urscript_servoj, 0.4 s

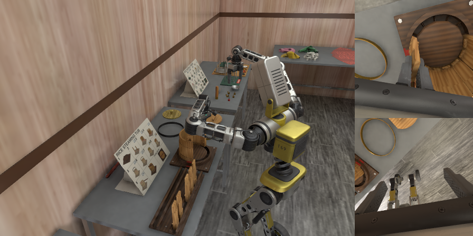R joints 135 23 -123 52 -51 106 -158, 516 -232 402, 0 0 -100, 0 -100 0, 110. L joints 100 35 -92 95 -81 93 64, 463 137 181, -1 0 -100, -8 100 0, 10. Torso joints 387. Base. Camera -597 1200 1117, 68 -54 -50, -64 -77 -4
servoj([2.3505, 0.3970, -2.1469, 0.9009, -0.8865, 1.8514, -2.7509]) # right
rq_move(0) # right
servoj([1.7402, 0.6075, -1.6013, 1.6497, -1.4217, 1.6290, 1.1209]) # left
rq_move(232) # left
set_torso([0.387])
set_base([0.000, 0.000, 0.0000])

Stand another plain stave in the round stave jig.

servoj([1.7209, 0.6130, -1.6105, 1.6620, -1.4401, 1.6096, 1.1257]) # left
rq_move(255) # left
